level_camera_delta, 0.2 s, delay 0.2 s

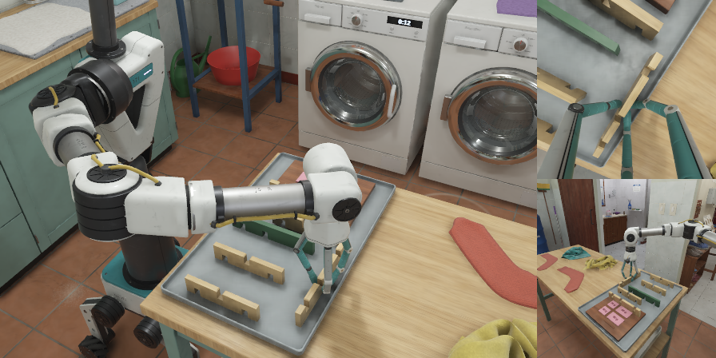R 81 832 696, 0 100 0, 87 0 -49, 12, tips 0 -17 200, 10 6 199, -6 5 200. Base. Camera 857, -2 62 78, 100 4 0

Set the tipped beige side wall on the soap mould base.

R500499500500500500488t500508498i496496499m504495497 B500500500
